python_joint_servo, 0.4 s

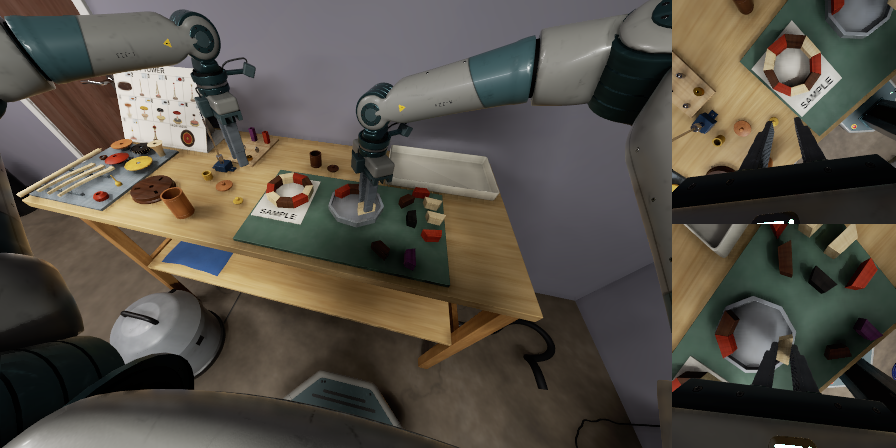R joints 112 7 -117 91 -67 67 132, 598 31 81, 0 0 -100, -86 -52 0, 23. L joints 119 54 -114 95 -73 89 -3, 610 390 174, -1 0 -100, -65 -76 1, 39. Torso joints 646. Camera 133 19 519, 64 13 -75, 21 -98 0
right.servo_j([1.957, 0.125, -2.045, 1.581, -1.165, 1.177, 2.308])
right.gripper.move(0.023)
left.servo_j([2.071, 0.939, -1.982, 1.651, -1.279, 1.554, -0.054])
left.gripper.move(0.039)
torso.move(0.646)

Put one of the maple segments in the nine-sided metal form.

right.servo_j([1.957, 0.118, -2.049, 1.573, -1.160, 1.173, 2.334])
right.gripper.move(0.000)
